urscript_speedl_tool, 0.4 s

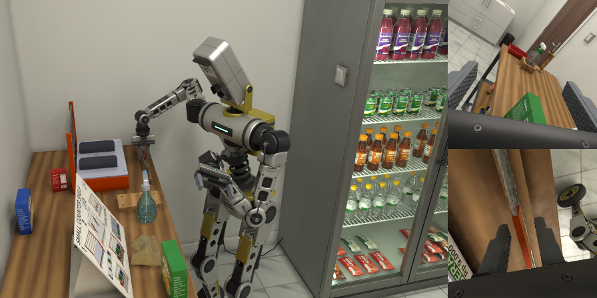R -364 946 1956, 0 100 0, 96 0 29, 30. L 6 715 1235, 16 6 -99, -90 -40 -17, 104. Base. Camera 1849, 2 41 91, 100 -4 0

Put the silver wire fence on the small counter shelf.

speedl(in_tool([0.000, 0.000, 0.000, 0.00, 0.00, 0.00]), a=5) # right
rq_move(254) # right
speedl(in_tool([0.000, 0.000, 0.000, 0.00, 0.00, 0.00]), a=5) # left
rq_move(15) # left
set_base([0.000, 0.000, 0.000])
